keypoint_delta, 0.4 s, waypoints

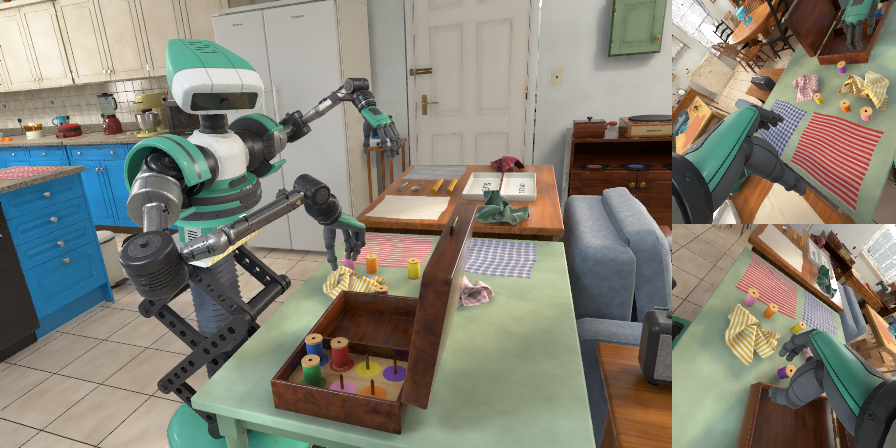R -21 430 1014, 0 100 -1, 59 1 81, 51, tips 14 14 124, 23 80 126, 6 80 125, -10 40 66, -21 39 60. L 106 260 1435, 0 100 0, -56 0 83, 96, tips 15 12 123, 21 -106 124, 4 -106 125, -13 -107 122, -28 -104 102. Base. Camera 564, -3 32 95, 100 9 0

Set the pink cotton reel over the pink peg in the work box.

R508503656501500499506499506t500500500i500500500m500500500r500500499l500500500 B500500500
